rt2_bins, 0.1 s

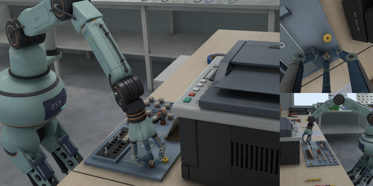R 591 -222 41, 22 0 -98, 52 -85 11, 27, tips 0 -21 146, 19 11 146, -19 11 146. Base. Camera 1126 -1231 811, -44 80 -42, 89 44 -9

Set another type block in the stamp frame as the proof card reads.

0 128 128 128 128 128 128 211 128 130 128 126 127 128 130 127 128 128 128 128
